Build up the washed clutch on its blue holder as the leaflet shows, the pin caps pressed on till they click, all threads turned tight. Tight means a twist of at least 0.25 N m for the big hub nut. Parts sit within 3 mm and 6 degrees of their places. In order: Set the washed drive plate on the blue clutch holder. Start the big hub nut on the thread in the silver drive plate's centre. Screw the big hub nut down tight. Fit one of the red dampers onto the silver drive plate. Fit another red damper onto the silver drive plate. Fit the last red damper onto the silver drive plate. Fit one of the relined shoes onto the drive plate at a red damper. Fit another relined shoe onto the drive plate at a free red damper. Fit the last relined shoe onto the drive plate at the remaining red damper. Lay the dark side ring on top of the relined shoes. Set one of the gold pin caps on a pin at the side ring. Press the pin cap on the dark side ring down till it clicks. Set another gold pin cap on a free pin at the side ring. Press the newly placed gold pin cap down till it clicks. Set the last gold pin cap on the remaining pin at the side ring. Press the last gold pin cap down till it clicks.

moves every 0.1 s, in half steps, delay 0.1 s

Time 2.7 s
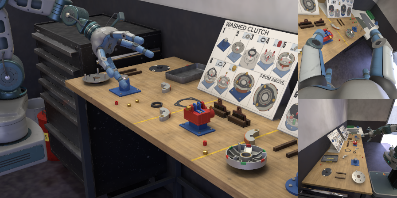C520 R478603609570550449437508422160t500407658i593500658m500593658r407500658e368548638

hold
R500494500
R500480500e500482500
R500464500e500464500
R501452498e500454500
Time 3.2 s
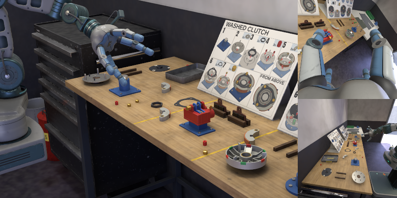C520 R478600610570550449437508422160t500407658i593500658m500593658r407500658e368547638

R501452498e498456499
R500454500e498458499
R500466500e502458501
R500484500e503472502
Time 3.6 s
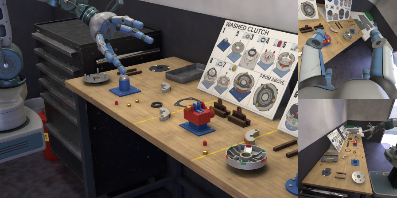C520 R478590609570550449437508422160t500407658i593500658m500593658r407500658e367538637

hold
hold
R500498500
hold
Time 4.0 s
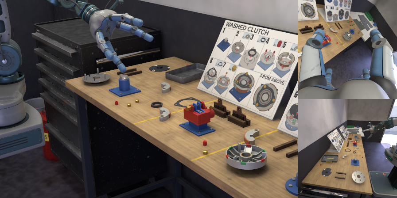C520 R478589609570550449437508422160t500407658i593500658m500593658r407500658e368534638

hold
hold
B500500498
B500500496
hold
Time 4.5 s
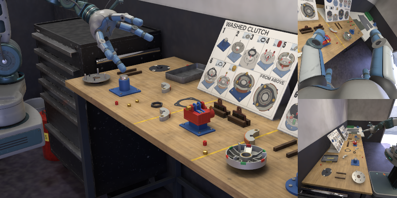C520 R478589609570550448437508423160t500407658i593500658m500593658r407500658e368534638

hold
hold
R497504510500488512500t500503500i497500500m500497500r503500500
R493508519498474522500t500509501i492500501m500492501r508500501
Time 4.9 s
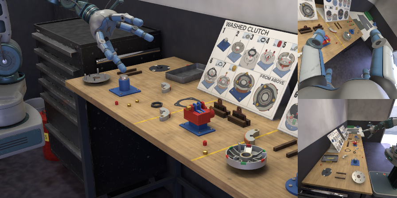C520 R478589609570550449437507422160t500407658i593500658m500593658r407500658e368534638

R486512531498458531500t500508503i488500504m500488504r512500504
R485514542496444535500t500503499i497500499m500497499r503500499
R481514552495434532500t500501499i499500499m500499499r501500499
R479516555494430526500t500500498
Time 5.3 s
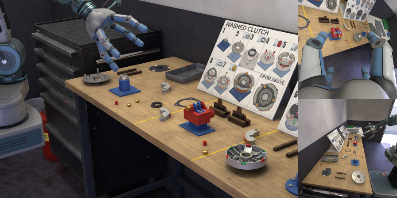C520 R475592617570565470466494406151t500415659i585500659m500585659r415500659e361535637

R480518558491428520500t500503499i498500499m500498499r502500499
R481518561487426513500t500502500i498500500m500498500r502500500
R479520564487426506500t500513502i481500503m500481503r519500503e506500529
R476520565487424499500t500501500i498500500m500498500r502500500e513494521
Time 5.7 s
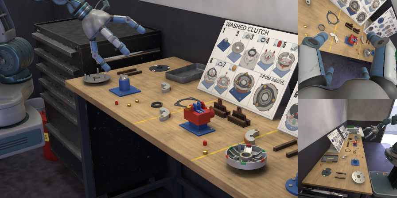C520 R470597632568573504525482405142t500419658i581500659m500581659r419500659e356537644

R475520566483424493500t500508501i489500502m500489502r511500502
R477520570482426487500t500495499i507500498m500507498r493500498
R478520573478426482500m500506498
R475520574475428479500
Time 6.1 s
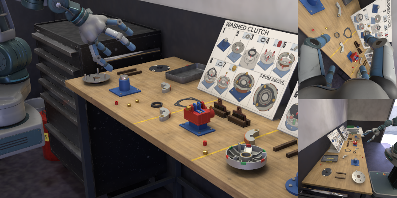C520 R465600645565571528564468430136t500422658i577500659m500577659r423500659e358536645

R474520575471430474500
R473520577468430472500
R472518579464430470500
R474518580462432466500e493496473
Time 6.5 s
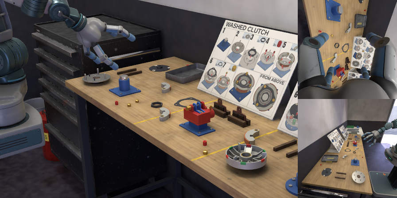C520 R459605664558567546579441486145t500418658i581500658m500582658r419500658e358535642

R474520580464434463500e495494469
R471518581465434461500
R474518580466436459500
R474518580467436457500e513498482
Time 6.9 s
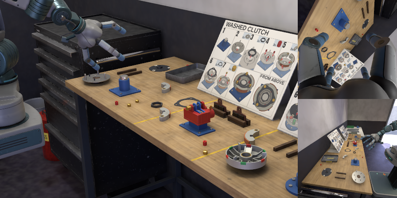C520 R453609681552564556553424538145t500418658i581500658m500582657r419500658e358534637

R472518579467436453500
R470518578468436451500
R473520582468438451500
R475520583466440452500
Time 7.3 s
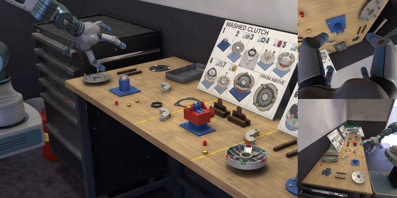C520 R447612696547562564508426567145t500418658i581500658m500582657r419500658e361534635

R472518579460440453500
R472518579455440455500
R475518578451438457500
R475518578449438461500
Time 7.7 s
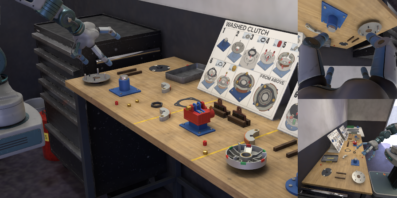C520 R441617714539567563453455576145t500418658i582500658m500582657r419500658e365535638

R477518575447436469500
R476520572443436475500
R480522569441434482500
R481524568441432486500
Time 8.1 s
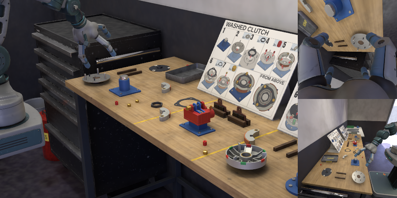C520 R436621729528582549415497553145t500418658i582500658m500582657r418500658e371537647

R483528564443430494500
R482534562443430502500
R484544558446430510500
R485554554451434516500
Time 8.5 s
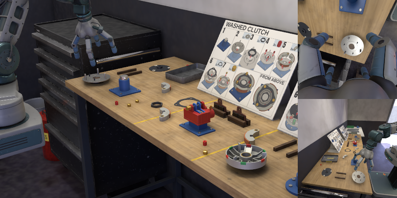C520 R432628741512597521401512502145t500418658i582500658m500582657r418500658e384545666

R490560536466454515500
R493556519482474510500
R496534507492488505500
R499512502499496502500
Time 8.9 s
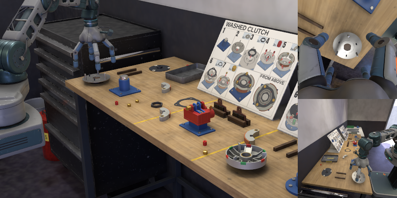C520 R430640747500600500404500471145t500418658i582500658m500582657r418500658e396560684

hold
hold
hold
R502524501e495512504
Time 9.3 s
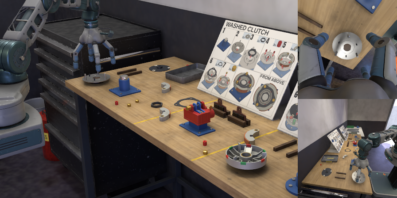C520 R430641747500600500404500470145t500418658i582500658m500582657r418500658e397561685

R503546499
R503560499
R503558499
R503548499
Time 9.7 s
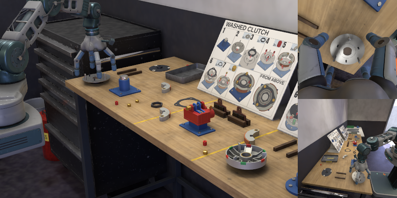C520 R430650747500600500404500470145t500418658i582500658m500582657r418500658e397564687

R500536500
R500520500
hold
hold
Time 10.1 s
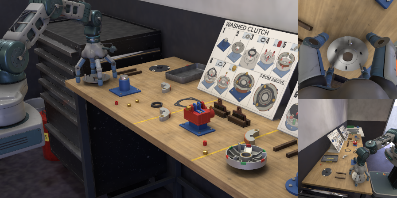C520 R430657748500600500404500470145t500418658i582500658m500582657r418500658e398567688

Rt500505500i495500500m500494500r505500500
R500500500500502500500t500511500i489500500m500488500r511500500
Rt500511500i489500500m500488500r511500500
Rt500511500i489500500m500488500r511500500
Rt500510500i489500500m500489500r511500500
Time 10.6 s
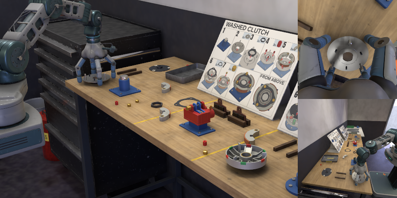C520 R430657748500600500404500471123t500429658i572500658m500571657r428500658e398567688

Rt500501500i498500500m500497500r502500500
Rt500505501i491500501m500488501r509500501
Rt500511500i481500500m500479500r518500500
R500496500t500514500i478500500m500476500r521500500
R500482500
R500468500
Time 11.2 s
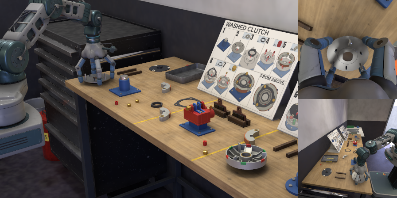C520 R430657748500600500404500471117t500433658i568500658m500568658r433500658e398567688

R501462498
R501464498
R501476498
hold
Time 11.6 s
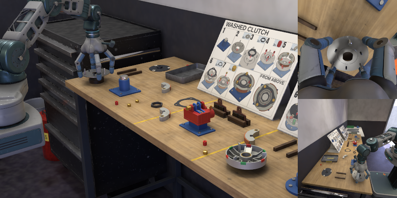C520 R430650748500600500404500471116t500433658i568500658m500568658r433500658e397564687

hold
R500498500
hold
R501482498
R502456497500502500500
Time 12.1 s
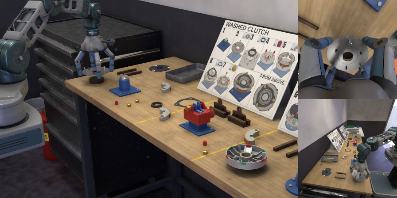C520 R430649747500600500404500471116t500433658i568500658m500568658r433500658e397563686

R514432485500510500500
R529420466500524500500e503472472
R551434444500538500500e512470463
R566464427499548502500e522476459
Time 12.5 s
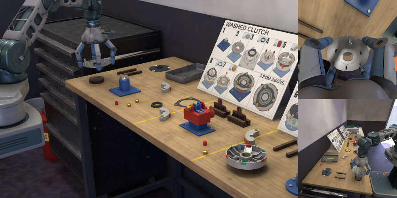C520 R433637744500600500402500479116t500433658i568500658m500568658r433500658e397559683

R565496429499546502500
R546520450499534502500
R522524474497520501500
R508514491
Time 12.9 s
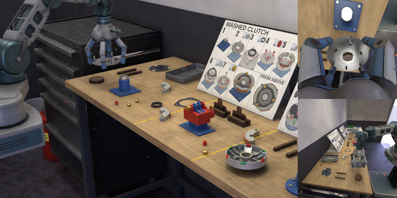C520 R446636730499600500401499512116t500433658i568500658m500568658r433500658e402556676

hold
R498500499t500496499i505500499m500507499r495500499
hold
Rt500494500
